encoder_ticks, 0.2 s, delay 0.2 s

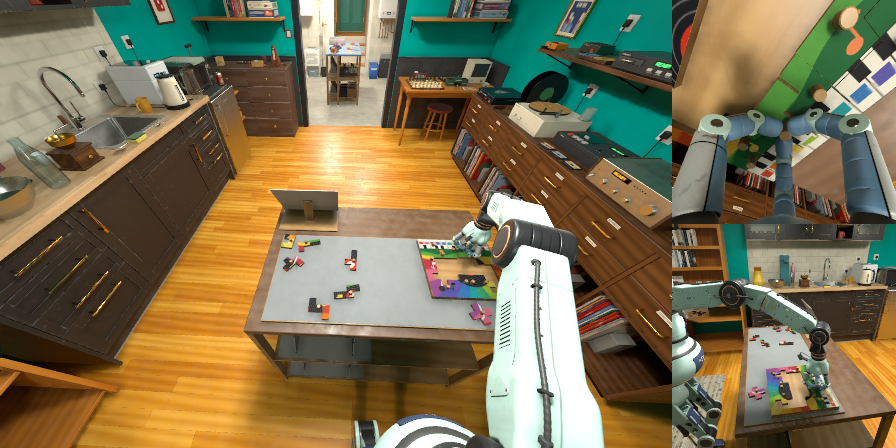R joints 25 70 44 2 61 -32, 619 -294 839, 1 -2 -100, 99 12 1, 7, tips 0 -10 132, 11 6 132, -10 5 132. Torso joints 309. Base. Camera 50 213 1563, 70 2 -72, 3 -100 0
2328,2843,2544,2068,2742,1684,7,0,-10,132,11,6,132,-10,5,132,309,0,0,2048

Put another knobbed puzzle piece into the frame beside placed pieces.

2327,2858,2529,2068,2742,1685,0,0,0,125,-4,-2,120,4,-2,120,309,0,0,2048
